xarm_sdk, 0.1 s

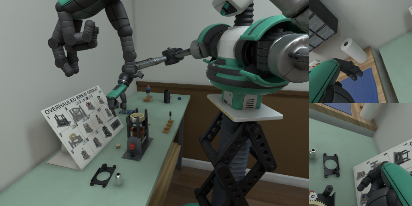R 499 -112 201, -7 13 -99, 77 64 3, 17, tips 15 24 125, 15 70 126, 7 43 74, -10 40 66, -21 39 60. L 459 416 504, 0 0 -100, -98 18 0, 80, tips 15 1 124, 24 -94 126, 7 -95 126, -10 -40 66, -22 -39 59. Base. Camera 397 722 551, -8 -94 -35, -100 9 -2
right.set_servo_cartesian([499.5, -112.1, 200.8, 178.3, -8.0, 130.1])
right.set_gripper_position(153)
right.move_thumb(15.5, 24.0, 124.9)
right.move_index(15.3, 69.5, 125.7)
right.move_middle(6.6, 43.0, 73.6)
right.move_ring(-10.0, 39.8, 66.0)
right.move_little(-21.2, 38.7, 59.7)
left.set_servo_cartesian([458.7, 415.9, 504.1, 179.9, -0.3, -100.2])
left.set_gripper_position(713)
left.move_thumb(14.9, 1.0, 124.4)
left.move_index(24.2, -94.5, 125.6)
left.move_middle(6.6, -94.6, 125.8)
left.move_ring(-9.8, -40.5, 65.7)
left.move_little(-21.6, -39.4, 59.1)
base.move(0.0, 0.0, 0.0)

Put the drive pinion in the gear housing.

right.set_servo_cartesian([503.8, -114.9, 179.9, 178.0, -6.7, 140.2])
right.move_thumb(15.5, 23.4, 124.6)
right.move_index(15.3, 69.4, 125.7)
right.move_middle(6.6, 43.1, 73.3)
right.move_ring(-10.1, 39.8, 65.9)
right.move_little(-20.9, 38.6, 59.8)
left.set_servo_cartesian([458.6, 415.8, 504.1, 179.9, -0.3, -100.2])
left.set_gripper_position(714)
left.move_thumb(15.0, 1.2, 124.3)
left.move_index(24.1, -94.6, 125.6)
left.move_middle(6.6, -94.8, 125.8)
left.move_ring(-9.9, -40.8, 65.6)
left.move_little(-21.5, -39.4, 59.1)
base.move(0.0, 0.1, 0.0)
